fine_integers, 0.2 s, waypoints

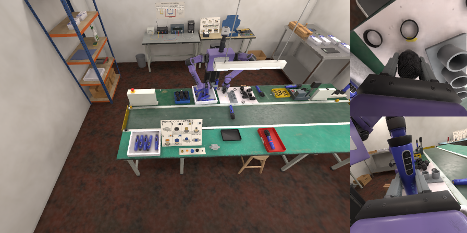R 380 -89 179, -4 100 0, 100 4 0, 36. L 352 54 35, 0 0 -100, 64 77 0, 51. Base. Camera 1938 -712 1481, -63 3 -77, 7 100 -2
38017,-8947,17949,-11820,-12259,-11770,3569,35165,5446,3464,10724,29519,13,5132,0,0,0

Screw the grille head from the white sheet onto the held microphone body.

37968,-8932,17954,-11805,-12346,-11763,22,35189,5457,7663,10755,29634,105,4132,28,0,10
